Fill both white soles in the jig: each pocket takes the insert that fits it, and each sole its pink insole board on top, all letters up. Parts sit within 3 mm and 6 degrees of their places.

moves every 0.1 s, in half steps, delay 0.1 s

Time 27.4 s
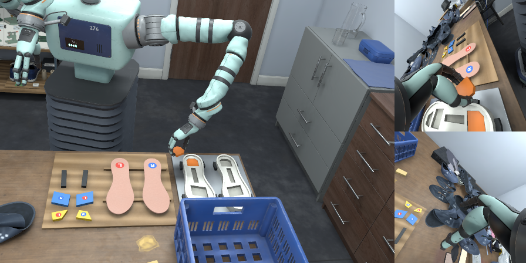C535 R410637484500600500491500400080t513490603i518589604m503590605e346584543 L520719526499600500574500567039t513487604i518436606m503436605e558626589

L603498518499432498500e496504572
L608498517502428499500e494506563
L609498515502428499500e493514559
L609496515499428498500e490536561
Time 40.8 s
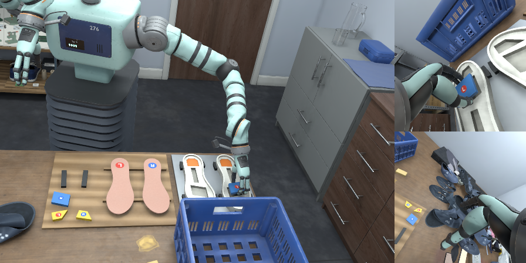C535 R410637484500600500491500400080t513490603i518589604m503590605e345584543 L571727496500600500460500592042t511488605i518435606m503434605e555665589

hold
hold
L498496504
hold
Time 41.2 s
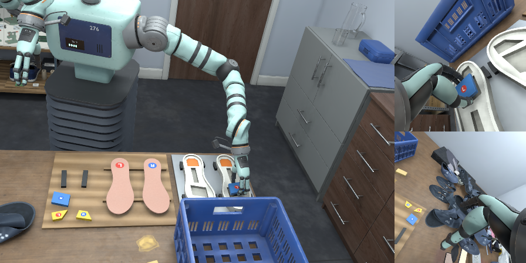C535 R410637484500600500491500400080t513490603i518589604m503590605e345584543 L571727496500600500461500592042t512488604i518435606m503434605e555665589

L497498502498498501500
L497504502497496500500
L497506502499496498500
L497506502t502494500
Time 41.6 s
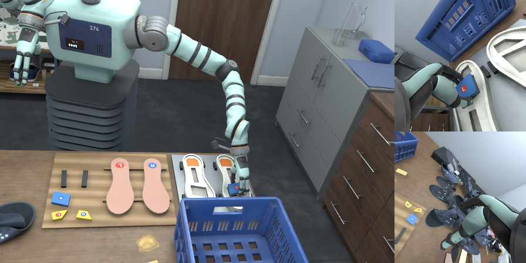C535 R410637484500600500491500400080t513490603i518589604m503590605e345584543 L571728496500600499459501591042t512488604i518435606m503434605e555666589

L497504502t501497500i500502500m500501500
Lt499500500i500501500m500500501
Lt499501500i500499500m500499500
Lt499502500i500498500m500498500
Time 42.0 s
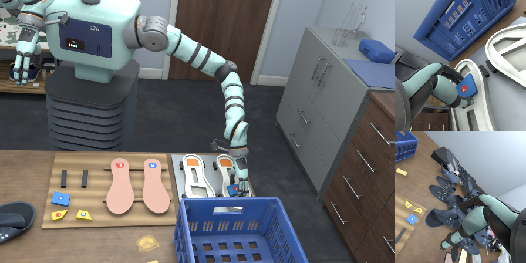C535 R410637484500600500491500400080t513490603i518589604m503590605e345584543 L571729496501600499459501591043t512489604i519434606m503433606e555667589

Lt500502500i500497500m500497500
Lt500503500i500497500m500497500
Lt500502500m500497500
Lm500497500
